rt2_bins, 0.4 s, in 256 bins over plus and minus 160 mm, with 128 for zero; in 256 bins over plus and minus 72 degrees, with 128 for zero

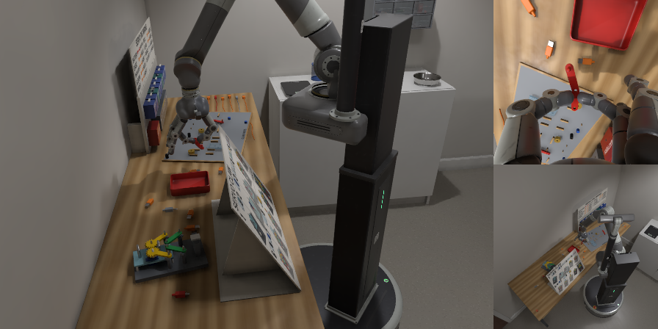R 442 269 961, 0 -1 -100, 63 78 0, 5, tips 0 -15 159, 30 94 176, 0 13 161, -30 95 176. Base. Camera -486 1220 1611, 52 -70 -50, -81 -58 -4

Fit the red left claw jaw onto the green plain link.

0 82 193 131 128 128 155 255 128 128 128 128 128 128 128 128 128 128 128 128 128 128 128
